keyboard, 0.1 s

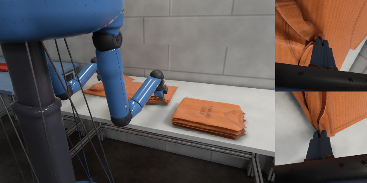R 138 547 1144, 20 85 49, 31 -53 79, 4. L -252 532 1427, 19 85 49, 32 -53 79, 2. Base. Camera 599, -1 40 92, 100 3 0

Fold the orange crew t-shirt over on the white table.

R> a1 f2 s1 k1 x2 L> x2
